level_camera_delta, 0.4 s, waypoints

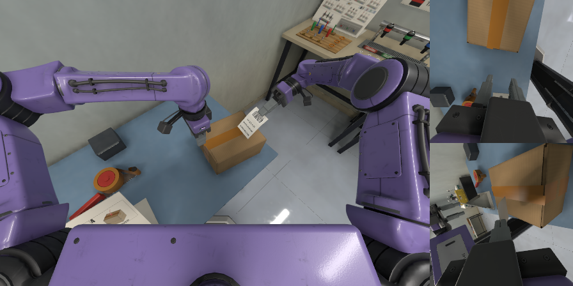R 188 498 424, -71 56 -42, 49 83 28, 0. L -56 451 283, 0 100 0, 50 0 -86, 36. Base. Head 0 60. Camera 756, 0 87 50, 100 0 0

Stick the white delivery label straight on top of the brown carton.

R498500500500500500499 L499500500500500500500 B499500470
